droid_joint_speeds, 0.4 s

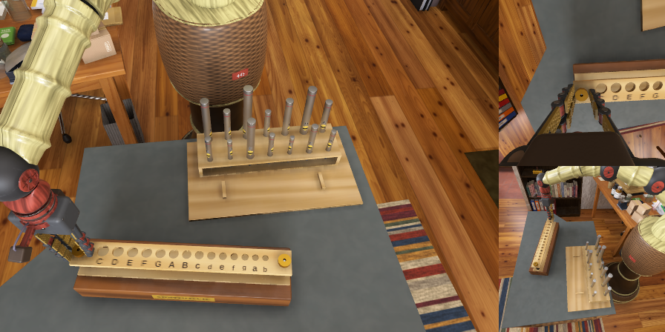R joints 49 65 10 40 0 65 165, 580 -620 146, 0 0 -100, 56 83 0, 31. Torso joints 306. Camera 1012 -478 860, -49 32 -81, 52 85 2

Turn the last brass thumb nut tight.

[0.00, -0.03, 0.02, 0.03, -0.01, -0.02, -0.04, 0.71, 0.000]
